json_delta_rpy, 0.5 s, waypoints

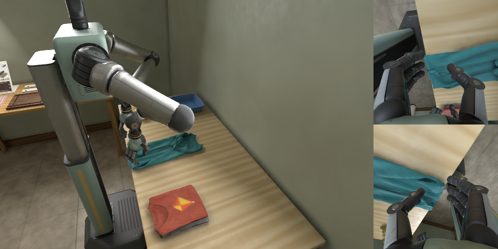R 188 -157 113, 1 5 -100, -87 -50 -3, 47, tips 0 -33 145, 23 31 147, 0 31 147, -23 31 147. L 174 67 118, 0 -6 -100, 98 -17 1, 47, tips 0 33 145, 23 -31 146, 0 -31 147, -23 -31 147. Base. Camera 134 -1022 897, 28 77 -57, 94 -34 0

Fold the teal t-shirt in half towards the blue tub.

{"right": {"position": {"x": -34.8, "y": 46.8, "z": -31.0}, "rotation": {"roll": 1.4, "pitch": -0.4, "yaw": -22.6}, "grip": 0.38, "thumb": {"thumb_x": 0.0, "thumb_y": -1.0, "thumb_z": 0.0}, "index": {"index_x": 0.0, "index_y": 0.3, "index_z": 0.0}, "middle": {"middle_x": 0.0, "middle_y": 0.3, "middle_z": 0.0}, "ring": {"ring_x": 0.0, "ring_y": 0.6, "ring_z": 0.0}}, "left": {"position": {"x": -27.9, "y": -40.3, "z": -41.8}, "rotation": {"roll": -1.5, "pitch": -2.0, "yaw": 9.0}, "grip": 0.39, "thumb": {"thumb_x": 0.0, "thumb_y": 0.7, "thumb_z": 0.0}, "index": {"index_x": 0.0, "index_y": -1.0, "index_z": 0.0}, "middle": {"middle_x": 0.0, "middle_y": -0.6, "middle_z": 0.0}, "ring": {"ring_x": 0.0, "ring_y": -0.6, "ring_z": 0.0}}, "base": {"forward": 0.1, "left": 0.0, "turn_left": 0.0}}
